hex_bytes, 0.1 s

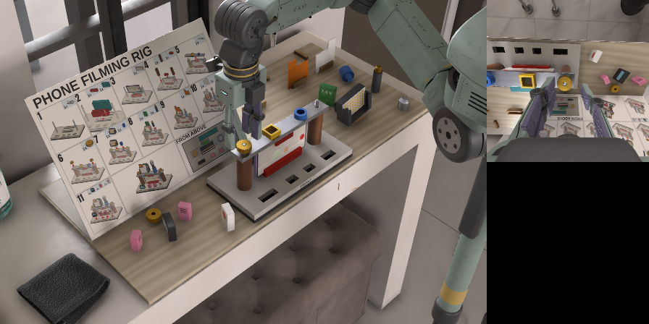R -7 862 1018, 0 100 -1, -72 -1 -70, 44. Base. Camera 1039, 0 68 74, 100 0 0

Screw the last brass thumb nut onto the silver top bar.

7D583C7F47FF7FF6A7998800800800
